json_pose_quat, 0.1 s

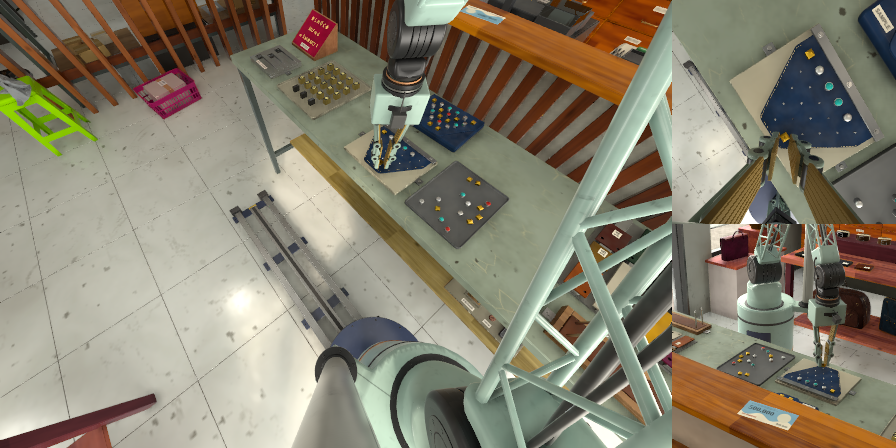R 538 381 914, 0 -1 -100, 50 -86 1, 18. Camera 33 243 1457, 38 24 -89, 52 -85 0
{"arm": {"position": [0.538, 0.381, 0.914], "rotation": [0.003, 0.965, 0.261, 0.000], "gripper": 0.018}}

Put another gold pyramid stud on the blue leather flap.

{"arm": {"position": [0.539, 0.381, 0.907], "gripper": 0.000}}
